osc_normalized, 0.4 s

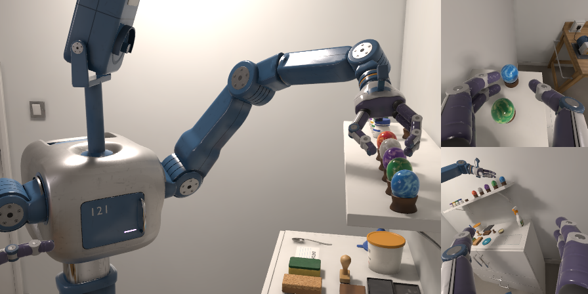R 546 -254 1224, 42 90 -9, 85 -42 -31, 126, tips 0 -75 146, 12 74 147, -12 74 147. L 702 326 1386, 67 -47 -58, -64 -76 -12, 45, tips 0 32 144, 12 -30 146, -12 -30 146. Camera 1268 -373 1582, -83 51 -22, 53 85 -1

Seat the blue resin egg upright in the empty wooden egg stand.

[0.000, 0.000, 0.000, 0.000, 0.000, 0.000, -1.00, 0.000, 0.000, 0.000, 0.000, 0.000, 0.000, 0.000, 0.000, 0.000, 0.088, 0.011, -0.084, -0.038, -0.055, 0.008, 0.10, 0.000, 0.000, 0.000, 0.000, 0.000, 0.000, 0.000, 0.000, 0.000]
